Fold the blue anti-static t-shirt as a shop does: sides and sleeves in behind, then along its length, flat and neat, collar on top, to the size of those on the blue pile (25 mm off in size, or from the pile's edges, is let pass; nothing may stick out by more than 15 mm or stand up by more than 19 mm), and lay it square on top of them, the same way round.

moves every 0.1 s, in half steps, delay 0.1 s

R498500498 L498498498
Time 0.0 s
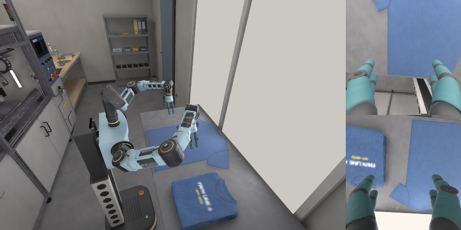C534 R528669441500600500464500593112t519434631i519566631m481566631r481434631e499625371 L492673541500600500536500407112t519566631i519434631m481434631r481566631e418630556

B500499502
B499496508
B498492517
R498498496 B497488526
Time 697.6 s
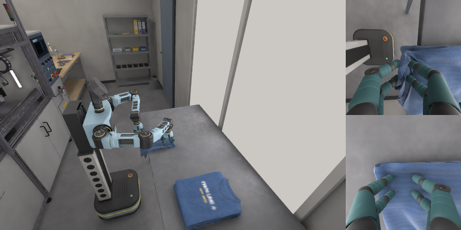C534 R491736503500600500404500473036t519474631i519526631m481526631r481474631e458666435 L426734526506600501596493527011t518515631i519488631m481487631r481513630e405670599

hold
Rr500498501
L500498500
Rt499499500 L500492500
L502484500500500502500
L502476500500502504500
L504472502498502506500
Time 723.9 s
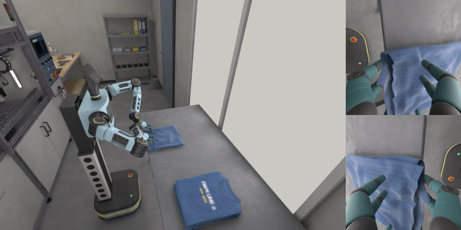C534 R453733494543590512414544476071t519456631i519544631m481544631r481456631e451664417 L442732532539591511588459525072t519544631i519456631m481456631r481544631e416636587

R502498500498500506500
R500498500
hold
hold
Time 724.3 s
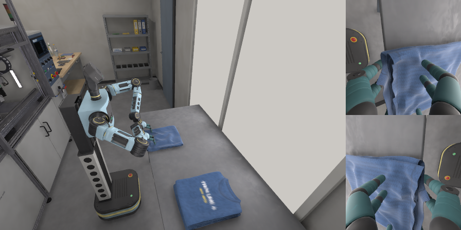C534 R453732494539591511412541476071t519456631i519544631m481544631r481456631e452663417 L442732532539591511588459525072t519544631i519456631m481456631r481544631e416636587

hold
R498502500500500502500t500511500i500488500m500488500r500511500 L498502500500500502500t500488500i500512500m500512500r500488500
R498504500498500504500 L500504500500500504500
R498504500t500511500i500488500m500488500r500511500 L500504500498500504500t500488500i500512500m500511500r500489500
R498504500498500504500t500501500i500498500m500498500r500501500 L500504500498500504500t500499500i500502500m500502500r500499500
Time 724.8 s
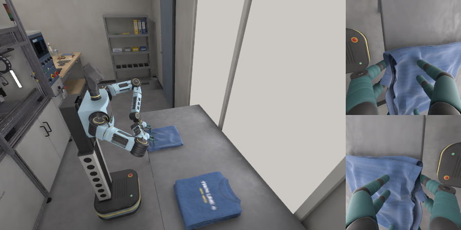C534 R453733494538592511411539476052t519466631i519534631m481535631r481465631e452663417 L442733532538592511588461525052t519534631i519465631m481465631r481535631e416636587

R498504500498500504500t500509498i500487497m500487497r500513497 L498504500498500504500t500491499i500513498m500513498r500487498e496506506
R498504500498500504500t500505500i500495500m500495500r500505500 L500504500498500504500t500496500i500505500m500505500r500495500e494512508
R500504500498500504500t500504500m500496500r500505500 L500504500498500504500m500504500r500495500e493518510
R500504500500500504500t500510498i500485497m500485497r500515497 L500504500498500504500t500490497i500515496m500515496r500485496e493518510
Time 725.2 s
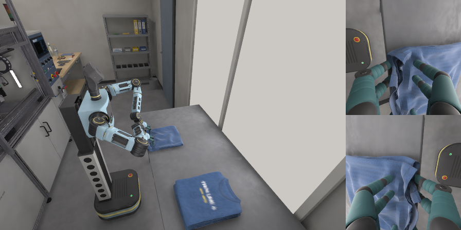C534 R453734494536593510410537475037t519473631i519526631m481527630r481473631e452663417 L442734532536593509589463525037t519527631i519473631m481473631r481527631e415637588

R500502500500500506500t500501500i500501500m500500501r500501500 L500502500498500506500t499500500i500500501m500499500r500500501e494514506
R500502498t500498501m500503501r500497501 L500502500t500502501i500497501m500497501r500503501
R500504498498500504500t500495501i500507501 L500502500498500504500
R498504500498500504500 L498504500498500504500t500502500
